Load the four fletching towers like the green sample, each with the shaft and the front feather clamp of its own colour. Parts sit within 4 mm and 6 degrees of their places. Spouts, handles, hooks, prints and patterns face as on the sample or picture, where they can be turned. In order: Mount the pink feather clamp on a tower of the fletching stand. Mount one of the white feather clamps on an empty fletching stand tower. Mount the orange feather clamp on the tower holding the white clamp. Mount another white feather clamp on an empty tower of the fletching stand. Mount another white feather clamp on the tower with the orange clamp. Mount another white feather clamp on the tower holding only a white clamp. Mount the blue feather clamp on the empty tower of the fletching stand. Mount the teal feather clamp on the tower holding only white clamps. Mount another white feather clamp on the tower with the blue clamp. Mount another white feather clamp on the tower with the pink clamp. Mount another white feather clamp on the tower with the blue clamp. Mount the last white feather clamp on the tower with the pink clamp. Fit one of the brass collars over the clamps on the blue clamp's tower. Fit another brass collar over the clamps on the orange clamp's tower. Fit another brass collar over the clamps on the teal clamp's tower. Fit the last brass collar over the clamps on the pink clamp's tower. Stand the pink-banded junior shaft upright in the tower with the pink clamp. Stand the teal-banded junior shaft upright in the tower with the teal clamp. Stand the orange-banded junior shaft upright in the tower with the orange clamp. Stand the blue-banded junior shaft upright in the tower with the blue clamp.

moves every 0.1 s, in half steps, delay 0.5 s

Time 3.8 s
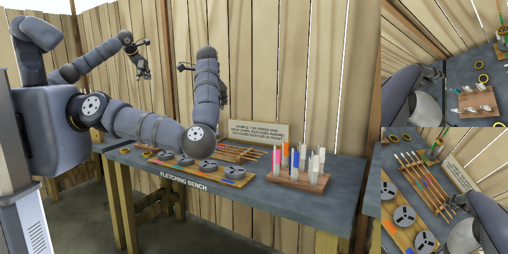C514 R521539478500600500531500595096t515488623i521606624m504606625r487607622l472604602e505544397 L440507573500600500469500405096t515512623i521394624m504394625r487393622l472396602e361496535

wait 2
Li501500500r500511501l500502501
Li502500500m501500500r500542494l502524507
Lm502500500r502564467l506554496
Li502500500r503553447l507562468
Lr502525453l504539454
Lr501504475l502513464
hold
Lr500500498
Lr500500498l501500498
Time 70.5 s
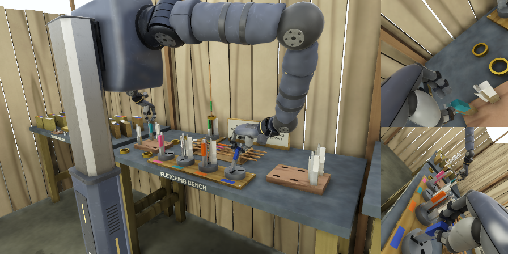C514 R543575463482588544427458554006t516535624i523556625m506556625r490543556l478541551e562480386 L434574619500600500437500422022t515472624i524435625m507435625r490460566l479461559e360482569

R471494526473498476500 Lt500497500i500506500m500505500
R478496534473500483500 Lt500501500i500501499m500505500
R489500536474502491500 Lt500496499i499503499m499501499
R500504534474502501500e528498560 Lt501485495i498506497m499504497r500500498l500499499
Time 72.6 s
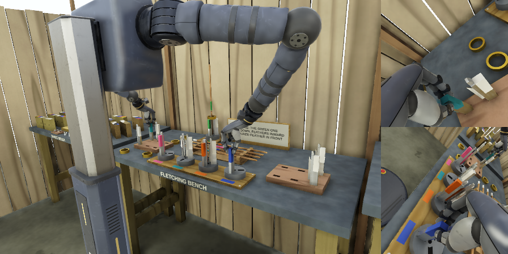C514 R538580475499600502421498561006t515535624i524557625m506556625r490543556l478541551e570479405 L434581620500600500437500422006t515465624i524445626m506443625r490459557l479460552e362485570

R514446508500490500500t500498500r500498507l501498506 L491466410501538506500
R537452517500478500500r500500504l500499503 L513472393502548501500
R558466519498464499500i500501500r500500504 L536470385504554495500
R579482503498452499500r500500502l500500502 L553468385504554491500
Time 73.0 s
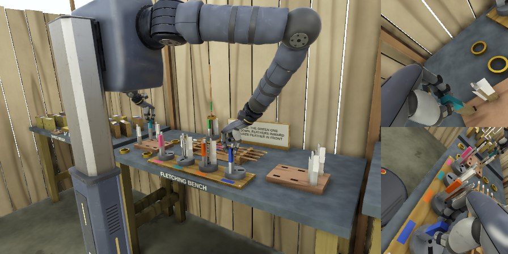C514 R538579475499600502421497561013t515532624i523560625m506560625r490543556l478541551e570478404 L433573618499600500436499423006t515465624i524445626m506443625r490458556l478458551e359480568

R590496478498444499500r500500502 L559466387504554488500
R593504446500440500500r500500502 L560464386503554485500
R593504426498440499500l501500502 L557462383506554482500
R592504416498440499500r500499501e503496512 L557462383505552479500
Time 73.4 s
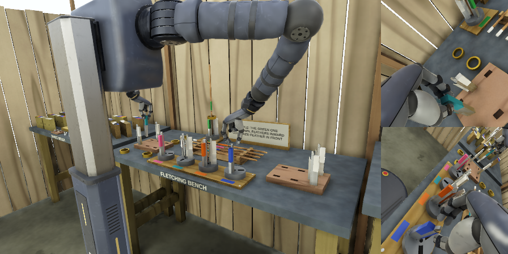C514 R541569477499600502416498554022t515528624i524565625m506565625r490541562l478540556e570475403 L432565601496600502418498442006t515465624i524445626m506443625r490458556l478458551e352471563

R594506415498438499500e504494518 L558464386506550477500
R595506416498438499500 L558466389506550475500
R594506417498438496500 L556466388504548474500
R594506427498440496500 L555472389503546472500
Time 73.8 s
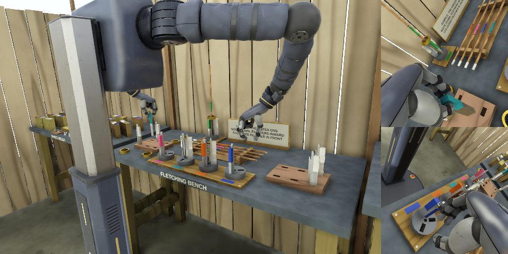C514 R559567473499600502402498518023t515528624i523565625m506565625r490541565l478540558e571475408 L444558577506600505403507478006t515465624i524445626m506443625r490458556l478458551e350469562

R594504442498440496500 L553484393503544472500
R587504472498442496500 L544516408501538478500
R578504502498450496500 L535550424501530486500e557568527
R558504519498464499500 L527586443501524491500e559574521
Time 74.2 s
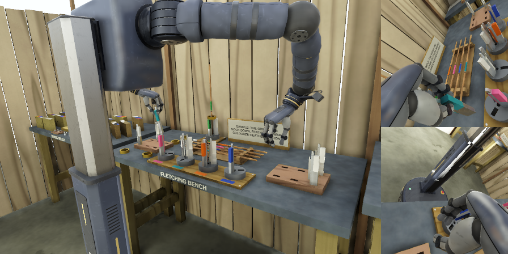C514 R579568455498600501403499474023t515528624i523565625m506565625r490540566l479540559e572474410 L456550553524597505404523516006t515465624i524445626m506443625r490458556l478458551e352471563

R538502520498476499500 L522604456502520497500
R519500511500488497500 L515596469501514498500
R506500502500496497500 L511576481501508498500
L507550493503504500500
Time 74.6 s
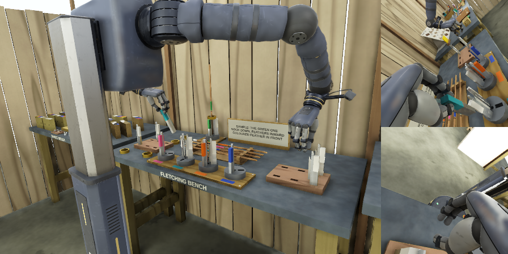C514 R598568443499600501423500436023t515528624i524565625m506565625r490540566l479540559e573476416 L468547531542591497420538545006t515465624i524445626m506443625r490458556l478458551e359482568

L504526501
L502510504
hold
hold
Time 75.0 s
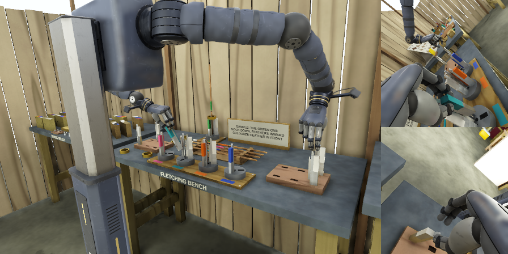C514 R607569447499600500436500423023t515528624i523565625m506565625r490540566l479540559e573478424 L473566521544589491429541557006t515465624i524445626m506443625r490458556l478458551e372497571

hold
hold
R500514500 L498500499495496496500
R500530503 L497502498491492491500
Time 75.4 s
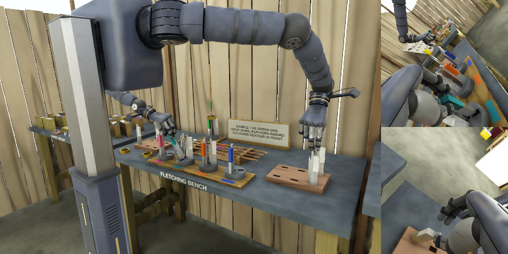C514 R607569447500600500437500423023t515528624i523565625m506565625r490540566l479540559e573478424 L474573520545589492430540559006t515465624i524445626m506443625r490458556l478458551e376501572

R500548503 L497508500493494493500
R500556503t500504500i500496500m500496500 L497510500
R502546501t500505500m500495500 L499510502
R502528501i500496500m500495500 L497508500
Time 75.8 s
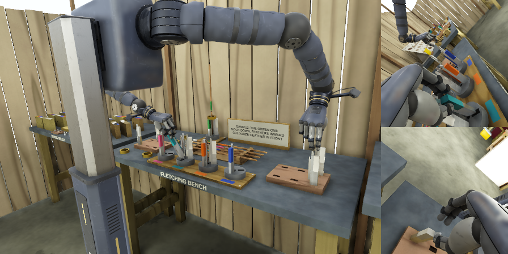C514 R607569446500600500437500423023t515528624i523565625m506565625r490540566l479540559e573478424 L474573520545589491430541559006t515465624i524445626m506443625r490458556l478458551e376501572

R500512500t500504500i500495500m500495500 L497504498502500504500
Rt500504500m500495500 L497500493505500506500
Rt500504500i500495500m500495500 L504496484512500514500
R500498500t500499500i500495500 L514494478518500523500
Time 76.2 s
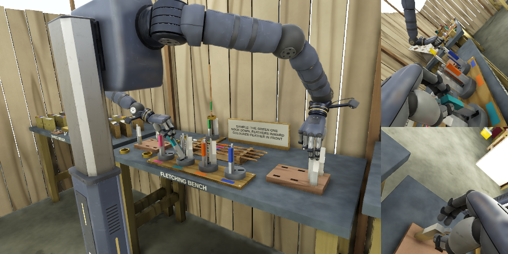C514 R607579447500600500437500423019t515529624i524564625m506564625r490540566l479540559e572484429 L474575520548587489430546554006t515465624i524445626m506443625r490458556l478458551e374502570

Rt500505498i500498499m500497498 L523494475520500527500
Rt501515495i499495498m499494497r500500498l500500498 L532494479521500530500
Rt503526490i498492496m499490494r500500497 L535498489512500531500
Rt503526489i498489495m499489494l501500497 L536500499502500528500
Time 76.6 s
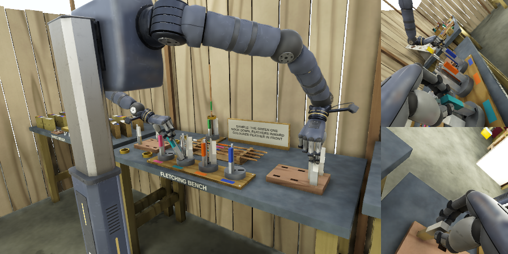C514 R607582447500600500437500423010t515534625i524559625m506558626r490540566l479540559e571487431 L473576519545589492428542556006t515465624i524445626m506444625r490458556l478458551e373504569

Rt503525490m500488494r500500497 L533506506494500525500
Ri498488495r500500497l501501498 L529508511491500523500
Rm499488494l501500498 L523510512490500520500
Ri497489496r500500497l500500498 L519514511492500514500
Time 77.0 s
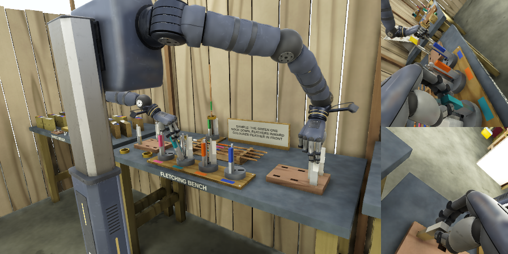C514 R607582447500600500437500423007t515535624i524557625m506556625r490540565l478540558e572487431 L478575514527596505422519560006t515465624i524445626m506444625r490458556l478458551e375516562

L511514505495500506500
Rr500501497l500500498 L503514502
hold
Ri498488495r500501498l500501498 L498504499
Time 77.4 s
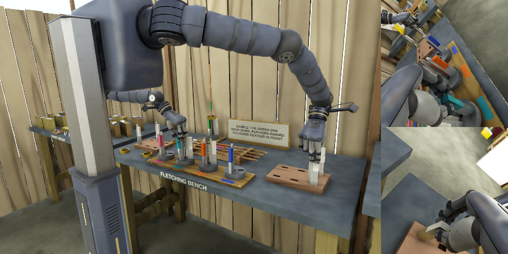C514 R608582447500600500437500423006t516536624i524557625m508556625r490540561l479540556e572487431 L484577516509600501420507560006t515465624i524445626m506444625r490458556l478458551e389520564

hold
L500500500
Rt502524490r500501499l500501499 Lt502483494i498510496m499508496
R500494500 L499502502t501494499i499504499m500503499
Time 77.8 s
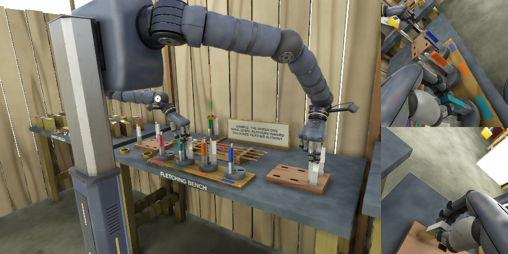C514 R608582447500600500437500423006t515536624i523557625m506556625r490540558l479540553e572487431 L486580517504600498420504559006t515465624i524445626m506444625r490458556l478458551e394520565

R500486500 Lt500501500i500499500m500499500
R500472500r499501499 L500502500t500502500i500498500m500498500
R497462500 L500498500t500503500i500496500m500496500
R486452505503496500500e510452473 L500488500t500504500i500496500m500496500
R471450509506490499500e507448456 L500472500500498500500t500506500i500491500m500494500r500500503l501502502
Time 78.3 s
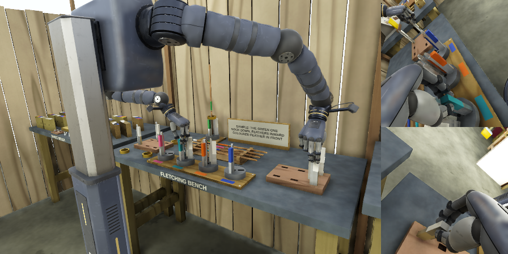C514 R608582447500600500437500423006t515536624i524557625m506556625r490541557l478541552e572487431 L486580517504600498420505559006t515465624i524445626m506443625r490458556l478458551e394520565

R443460518513484499500e503452441 L500442500500496500500t500503500i500493500m500495500r500501504l501503503
R417476526521476498500 L498416499500492500500r500500505l500501504
R396490531527470500500 L498394499500482500500r500500504l500501503
R384498537529466501500 L498384503499470502500r500500504l500500502
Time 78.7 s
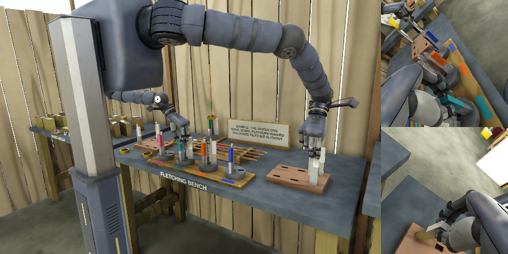C514 R607576447500600500437500423006t515536624i524557625m506556625r490542556l478542551e572483428 L486580517504600498420504559011t514468624i524442626m506441625r490458556l478458551e394520565

R380500539530464502500 L493396517500462503500l500500502
R380502539531464505500 L485420534500456503500r500500502l500500502
R386506539528466505500 L473460565499454502500r500500502
R395510536525470506500e499502494 L460496590499454502500l501500502
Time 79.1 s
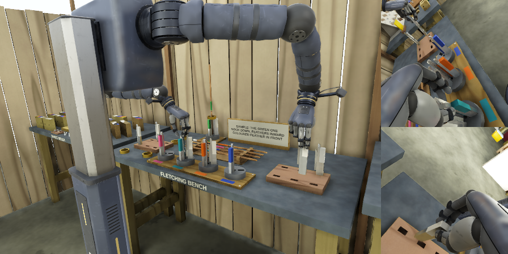C514 R597569451501600510446509416006t515536624i524557625m506556625r489542556l478542551e573473417 L486568517504600498418505557022t514472624i524434626m506435625r490458560l479461554e394518567

R418516528520478507500 L452522608502456501500r500501501
R443522518513484507500 L449532616502456501500l501500502
R470524508 L451536620500454503500r500501501
R487520501502498501500 L452536618500454503500
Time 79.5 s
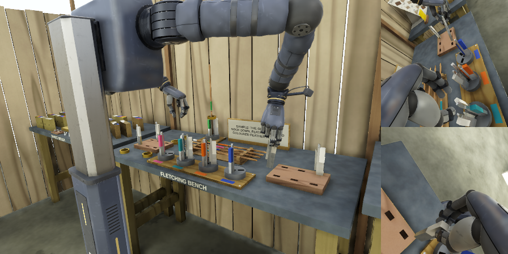C514 R572568460495595531469528409006t515536624i524557625m506556625r489542556l478542551e571471406 L484547520504600499406504533023t515472624i524434626m506435625r490458564l478461557e392514570

R498510499 L450534617502456501500
L449534616500456500500
L449534616499454502500
L449536619499454502500
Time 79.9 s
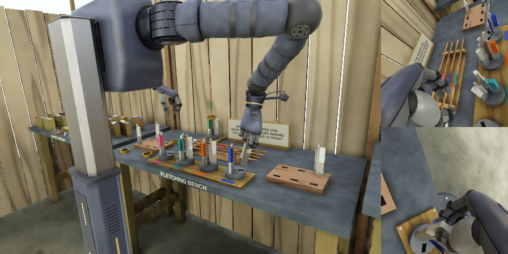C514 R554571467486589542483540410006t515536624i524557625m506556625r489542556l478542551e571473407 L475549542503600500400503501023t515472624i524434626m506435625r490459565l479461559e374504569

L449534619502456501500
L451534615502456501500e496488499
L453532609500458503500
L459528598499462502500
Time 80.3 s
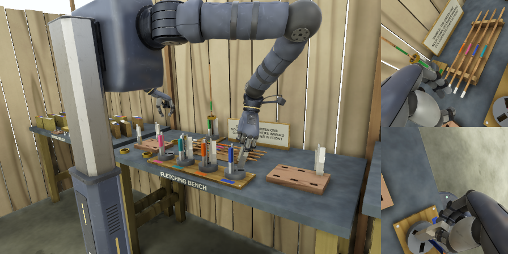C514 R552574467485589543484541410006t515536624i524557625m506556625r489542556l478542551e571474408 L465557567502600500405502468023t515472624i524434626m506435625r490459566l479461560e362493567

L470520572500472500500
L480512545502482501500
L490506520502492501500
hold
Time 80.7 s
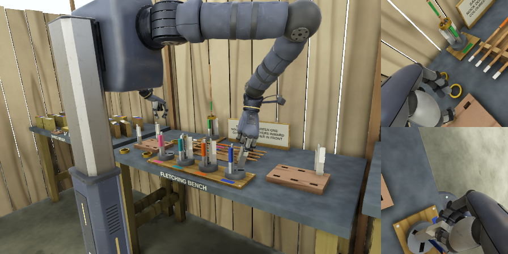C514 R552574467485589543484541410006t515536624i524557625m506556625r489542556l478542551e571474408 L454564592501600500421501439023t515472624i524434626m506435625r490459566l479461560e359489566

hold
L501500498
L501502498
R500506500501496498500 L501514498
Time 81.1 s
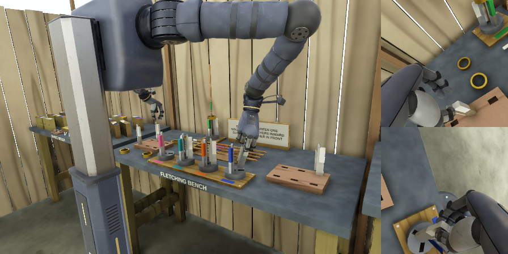C514 R552574467485589543484540410006t515536624i524557625m506556625r489542556l478542551e571474408 L447569608500600500436500423023t515472624i524434626m506435625r490459566l479461560e360491566

R500512500501494498500 L501528498
R501512498501494498500 L501546498
R502506497500498500500 L501556498t500496500i500506499m500504500
R504504498497500500500 L500548500
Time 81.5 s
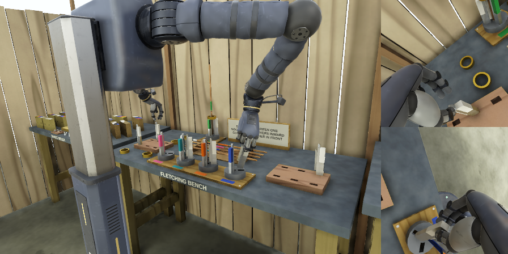C514 R552574467485589543484541410006t515536624i524557625m506556625r489542556l478542551e571474408 L447569609500600500437500423023t515472624i524434626m506435625r490459566l479461560e360491566

R506500499492500501500 L500528500t500496500i500506500m500504500
R507496510480500503500 L500512500t500496500i500504500m500505500
R511494523472500505500 Lt500496500i500504500
R510494534465500504500 L500500500t500496500i500505500m500505500
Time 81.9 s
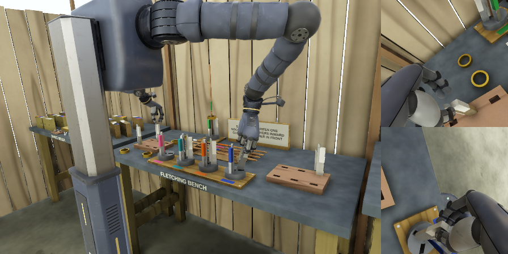C514 R552576467484589543487541410006t515536624i524557625m506556625r489542556l478542551e572474409 L447574609500600500437500423023t515472624i524434626m506435625r490459566l479461560e361495565

R505494541464502501500 Lt500501500i500505500m500505500
R494496540469502495500 Lt501496499i499502499m500502499
R484502533475500487500 Lt502485495i498505497m500505497r500500498l500500498
R477506525481498482500 Lt503475490i498508496m499507495r500500497
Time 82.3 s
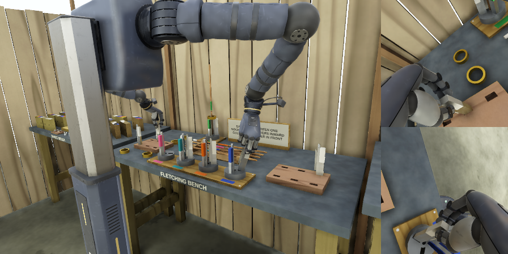C514 R553576467483592537487535407006t515536624i524557625m506556625r489542556l478542551e572475413 L447582609500600500437500423013t515468624i524440625m506439625r490459566l479461560e363499565

R475508521485498479500 Lt503474490i498511496m499510495l501500497
R477510515490500480500 Li498512495r500500497
R482514512493500485500 Lm499511495r500500497l501499497
R489516505496500492500
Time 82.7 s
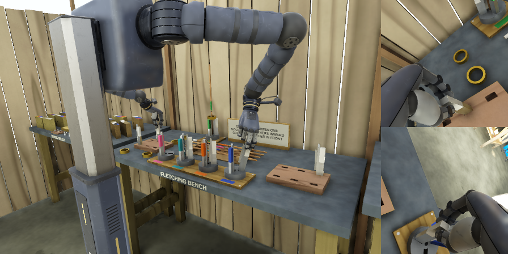C514 R554575474483597514486511402006t515536624i524557625m506556625r489542556l478542551e573477432 L447582609500600500437500423009t515468625i524444626m506444625r490459566l479461560e363499564

R497516500 Lr500500497l500500498
Lr500500497l500500498
R500502500
Lr500499497l500499498
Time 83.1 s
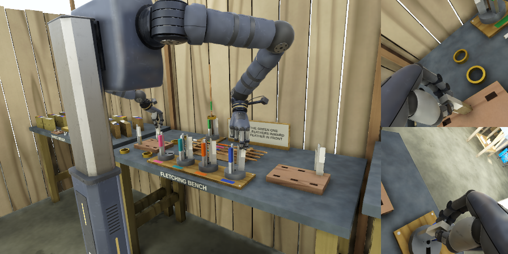C514 R550577478496600502487501401006t515536624i524557625m506556625r489542556l478542551e571479446 L447582609500600500437500423006t515464624i524443625m506443625r490460563l479461557e363499564

hold
R500500500
Re501518486 Lt502477490r499499499l500499499
Re501538468
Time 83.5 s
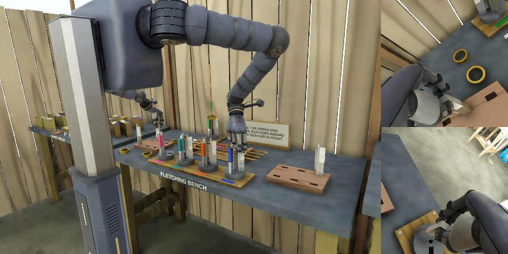C514 R549580479500600500487500401006t515536624i524557625m506556625r489542556l478542551e570482449 L447582609500600500437500423006t515464624i523443625m506443625r490460560l479460554e363499564

Re498548462
Re494552461 Lr500499499
Re491552461
Re487552466
Re485550469
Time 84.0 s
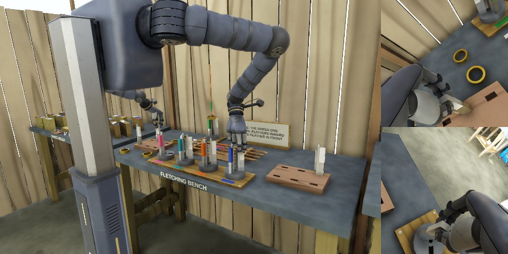C514 R549580479500600500487500401006t515536624i524557625m506556625r489542556l478542551e570483448 L447582609500600500437500423006t515464624i523443625m506443625r490459557l479459552e363499564

Re483550473
Re480550473
Re478550476
Re474548478
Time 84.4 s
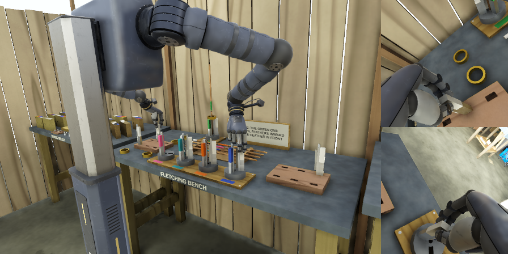C514 R549580479499600500487500401006t515536624i524557625m506556625r489542556l478542551e569494440 L447581609500600500437500423006t514464624i523443625m505443625r490458556l478458551e363499564

Re471548482
Rt502520492m500490495e473542486
R500502500t501509497i499495498m500496498 L500496500
R500502500t500499500i500501500m500501500 L500490500
